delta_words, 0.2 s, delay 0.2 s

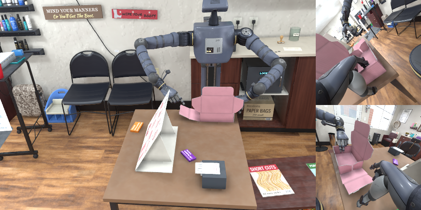R 75 919 1645, 44 89 10, 53 -17 -83, 72, tips 15 -13 123, 15 105 124, 6 43 74, -10 40 66, -21 39 60. L 432 987 1603, -19 98 4, 96 19 -20, 66, tips 15 -7 124, 23 -88 125, 6 -88 125, -10 -40 66, -21 -39 58. Base. Camera 1828, -3 49 87, 100 6 0

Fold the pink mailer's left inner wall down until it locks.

R down 1 near 1 tipaway 0 open 1t500501501i500500500m500500500r500500500l501500500 L left 5 away 2 tipaway 1 ccw 1 open 1t500500500i500500500m500500500r500500506l500500502 B500500500
